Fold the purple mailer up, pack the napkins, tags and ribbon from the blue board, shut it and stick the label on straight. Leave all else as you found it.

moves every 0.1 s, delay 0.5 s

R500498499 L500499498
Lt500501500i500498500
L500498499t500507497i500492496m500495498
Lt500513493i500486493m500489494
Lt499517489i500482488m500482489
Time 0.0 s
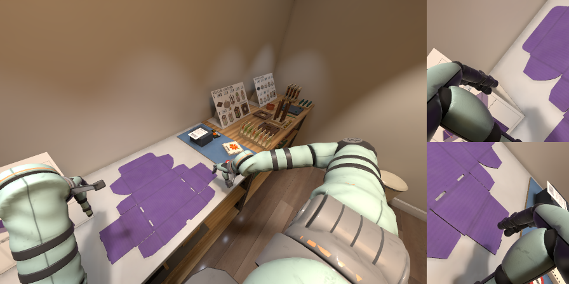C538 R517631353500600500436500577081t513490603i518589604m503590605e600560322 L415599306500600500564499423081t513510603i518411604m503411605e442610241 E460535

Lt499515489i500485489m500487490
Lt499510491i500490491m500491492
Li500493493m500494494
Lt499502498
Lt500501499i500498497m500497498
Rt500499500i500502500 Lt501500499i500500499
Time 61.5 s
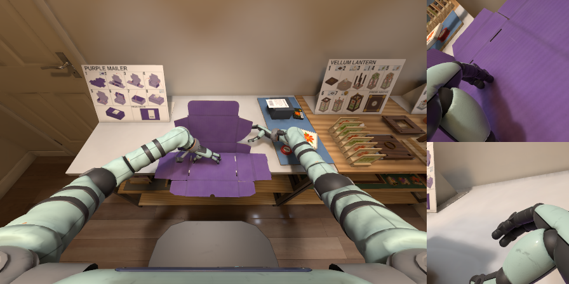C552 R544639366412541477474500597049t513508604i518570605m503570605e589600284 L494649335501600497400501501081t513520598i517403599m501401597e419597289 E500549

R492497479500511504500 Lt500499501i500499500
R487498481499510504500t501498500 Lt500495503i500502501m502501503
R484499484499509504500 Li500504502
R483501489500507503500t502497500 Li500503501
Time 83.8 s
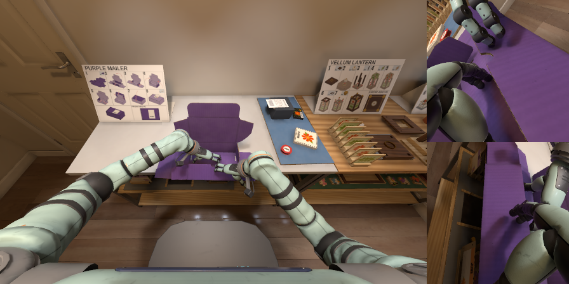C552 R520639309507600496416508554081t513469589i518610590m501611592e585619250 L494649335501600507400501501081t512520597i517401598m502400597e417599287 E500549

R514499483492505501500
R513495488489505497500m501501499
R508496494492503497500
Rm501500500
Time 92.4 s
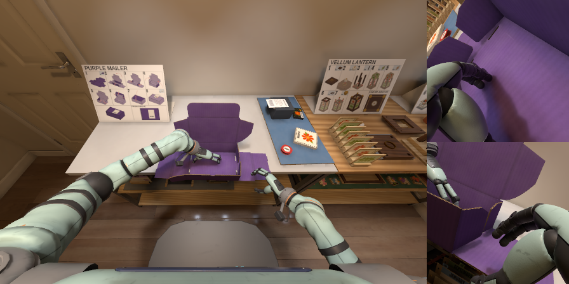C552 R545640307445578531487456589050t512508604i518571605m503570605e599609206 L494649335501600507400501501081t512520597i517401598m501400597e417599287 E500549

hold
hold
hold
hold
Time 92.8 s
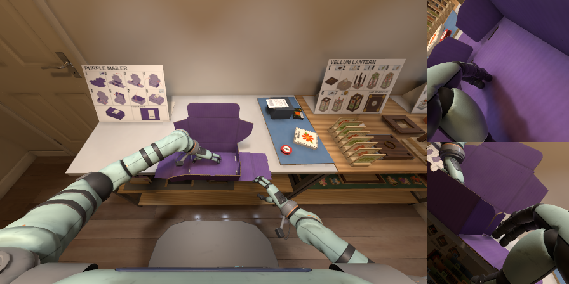C552 R548645301455573552469433567050t512508604i518571605m503570605e618596215 L494649335501600507400501501081t512520597i517401598m501400597e417599287 E500549

hold
R500500502
hold
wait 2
R500512502505497501500
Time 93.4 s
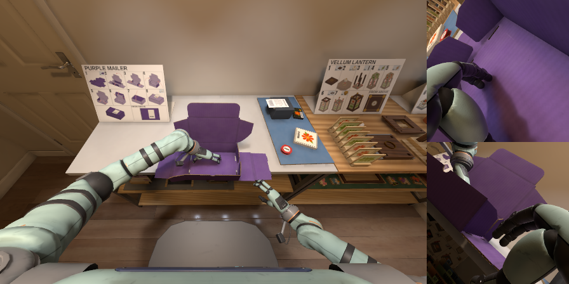C552 R549646300456571555466430562050t512508604i518571605m503570605e619595215 L494649335501600507400501501081t512520597i517401598m501400597e417599287 E500549

R500525503511493502500
R500529503512492502500
R499530502511493502500
R499530505506495501500
R499528511
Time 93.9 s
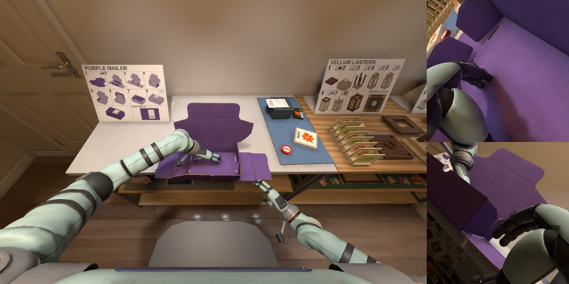C552 R548647300455570556466429561050t512508604i518571605m503570605e619596219 L494649336501600507400501501081t512520597i517401598m501400597e417599287 E500549

R500518521500500500500
R500504527
R500488518
R500474506
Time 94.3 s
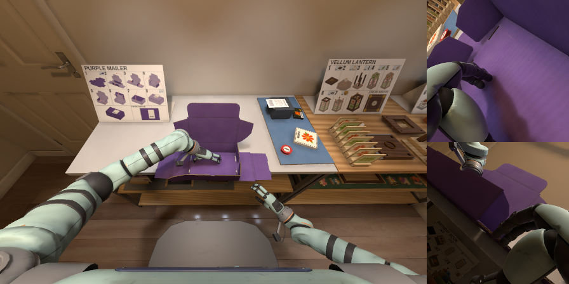C552 R548660301447558562462418544050t512508604i518571605m503570605e615603231 L494649335501600507400501501081t512520597i517401598m502400597e417599287 E500549

R501467501
R500466500
R496466501
R493466501m500502500
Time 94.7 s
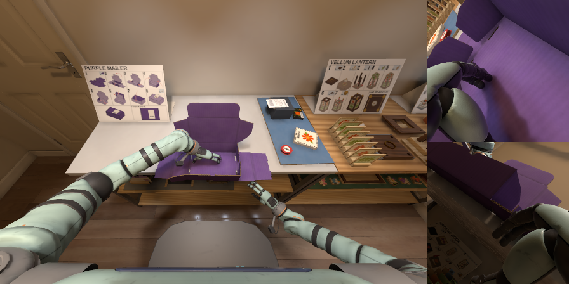C552 R547665310446557562462418542050t512508604i518571605m503570605e612605237 L494649335501600507400501501081t512520597i517401598m502400597e417599287 E500549

R489468503
R486470505499498500500
R488473508495492495500
R492476512492485490500i500503501m500499500
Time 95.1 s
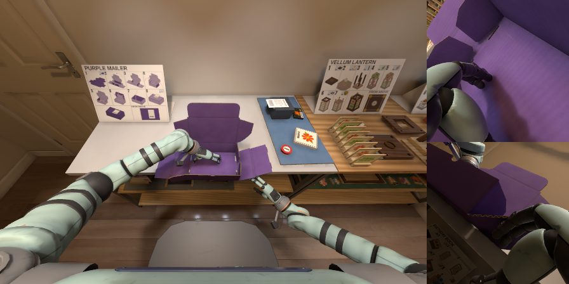C552 R547653311447558562462418543050t512508604i518571605m503569605e617600234 L494649336501600507400501501081t512520597i517401598m502400597e417599287 E500549

R494478516491482488500
R495481520491481487500
R495483523493481486500i500502500
R495484525496481485500
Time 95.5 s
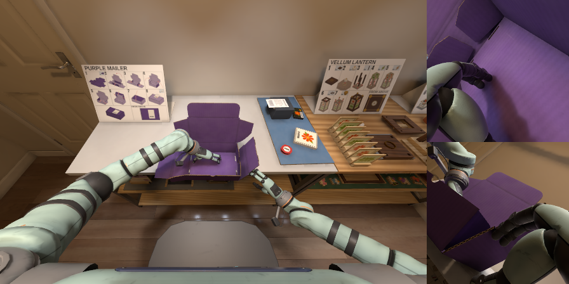C552 R542638312446560559460420544049t512508604i518568605m503571605e622595233 L494649336501600507400501501081t512520597i517401598m501400597e417599287 E500549

R494482526500482484500
R490482527503484483500
R481489523507487484500i501503500
R475500519511491486500
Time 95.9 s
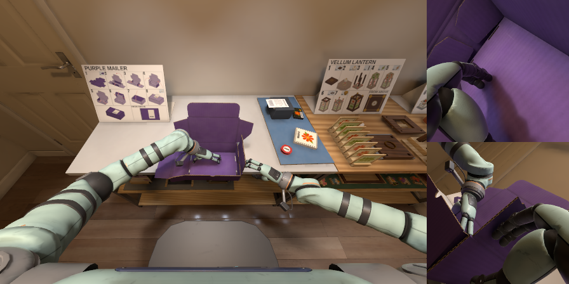C552 R539630317445574539437433540049t512508604i517570606m503570605e629580252 L494649335501600507400501501081t512520597i517401598m502400597e417599287 E500549

R477514515513494488500i501504500
R483525512512496490500
R490528508508498493500i500503500
R495525504504500494500
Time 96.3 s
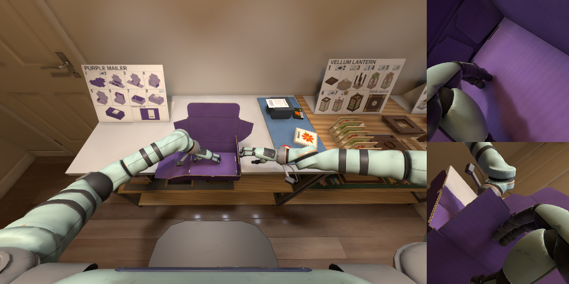C552 R535623329458587526413453518049t512508604i517569605m503570605e621553284 L494649335501600507400501501081t512520597i517401598m502401597e417599287 E500549

R496520502504501490500
R496515502504501487500i500499500
R497508502502501491500i500498500
R500503501i500497500
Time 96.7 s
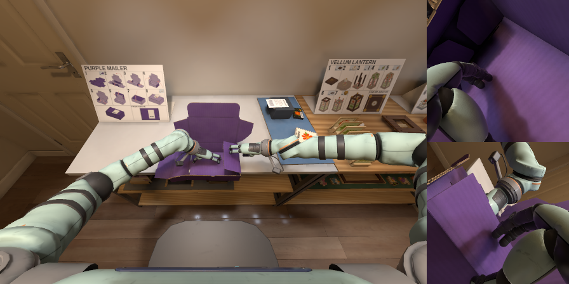C552 R527630335470588538406466503050t512508604i518572605m503570605e615560290 L494649335501600507400501501081t512520597i517401598m502400597e417599287 E500549

Ri500497500
Ri500496500
hold
R500500501500500499500t500504500i500498500m500497500
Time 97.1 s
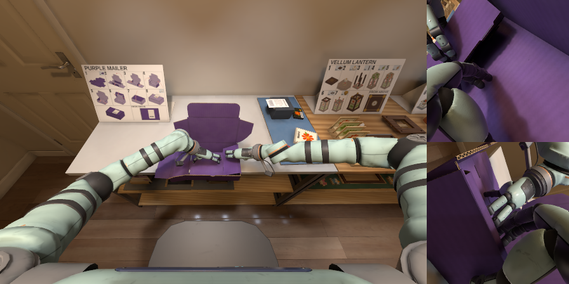C552 R526638336483589543402480503051t512508604i518574605m503570605e611563293 L494649335501600507400501501081t512520597i517401598m502400597e417599287 E500549

R500501501500500496500t500506500i500500501m500495500
R501502502500500494500m500495500
R502503503499501492500t500500501i500499500m500500501
R502504504499501492500t501506500i500493500m500498500
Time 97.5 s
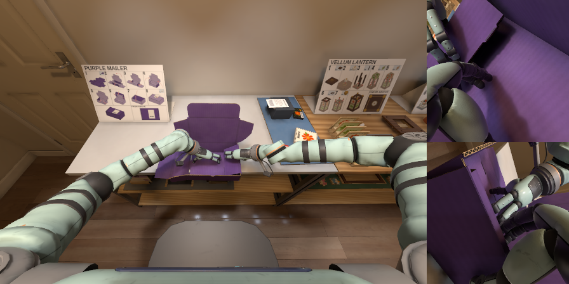C552 R526638336484589543402481503051t512508604i518572605m503570605e611563293 L494649335501600507400501501081t512520597i517401598m502400597e417599287 E500549

R502504503499500493500i500494500
R503503501500500495500t501507499i500494500m500497499
R504502500500500495500t500506499i500495499m500497499
R504503500500500495500i500494499
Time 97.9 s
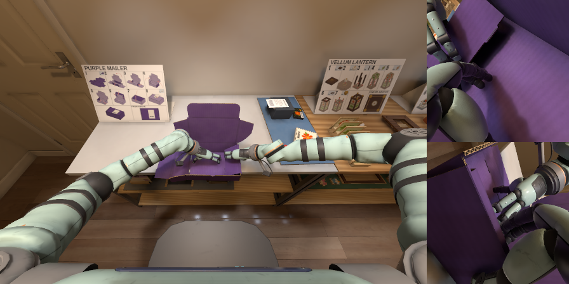C552 R526639337490590543401487503045t512512604i518573606m503567605e608560296 L494649335501600507400501501081t512520597i517401598m502400597e417599287 E500549

R503503501499500496500m500497500
R503502501499500497500t500503500m500497500
R502501500500500498500t500503500i500495500m500497500
Rt500503500m500497500
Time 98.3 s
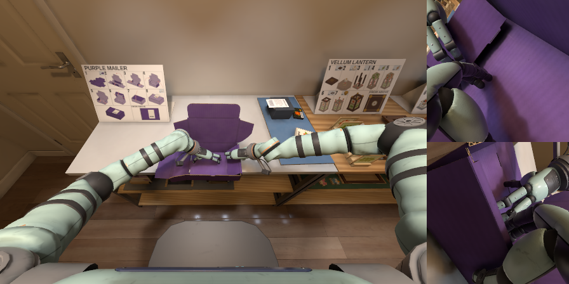C552 R527641337499590543400497504038t513516604i518569606m503566605e605557299 L494649335501600507400501501081t512520597i517401598m502400597e417599287 E500549

Rt500503500i499495500
Rt500504500i499495500m500497500
R501500500t500505499i499494499m500496499
Rt500507498i500493499m500496499
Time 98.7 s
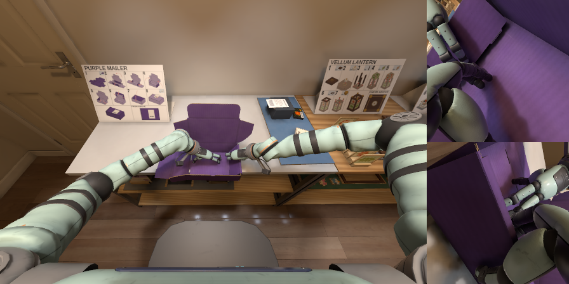C552 R528642337503591542400502503032t513520604i518566605m503563605e604555301 L494649335501600507400501501081t512520597i517401598m502400597e417599287 E500549

Rt501508498i500493499m500495499
Rt501509498i500493499
R501499500500500503500t501510498i500493499m500496500
R502499500500500507500t501511498i500493499m500496500
